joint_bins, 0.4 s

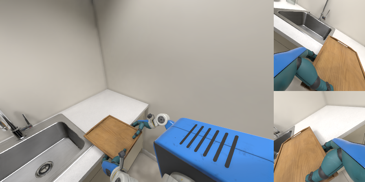R joints -23 40 20 117 82 -59 45, 425 -340 956, 18 86 -47, 86 -37 -35, 81, tips 17 -1 125, 20 97 125, 4 94 125. L joints 12 -5 -68 110 -37 -88 143, 395 -192 955, 51 -72 -47, -64 -69 35, 83, tips 16 3 124, 20 -96 125, 4 -93 125. Torso joints 676. Base. Head -46 29. Camera 115 -66 1494, 61 -63 -48, -72 -70 0

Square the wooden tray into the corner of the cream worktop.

127 128 128 131 126 128 130 217 128 127 128 128 128 128 128 128 128 127 130 128 131 128 128 128 215 128 128 128 128 128 128 128 128 128 128 154 46 125 128 128
